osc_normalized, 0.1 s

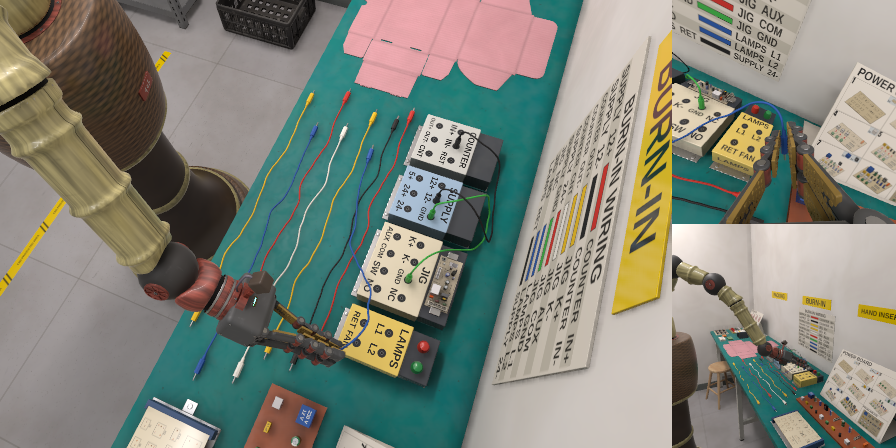R 658 -503 166, 83 -24 -50, -3 -92 40, 10. Base. Camera 711 -587 895, -8 38 -92, 99 11 -5

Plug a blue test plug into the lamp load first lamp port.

[0.079, 0.082, -0.002, 0.083, -0.157, -0.049, 1.00, 0.000, 0.000, 0.000]
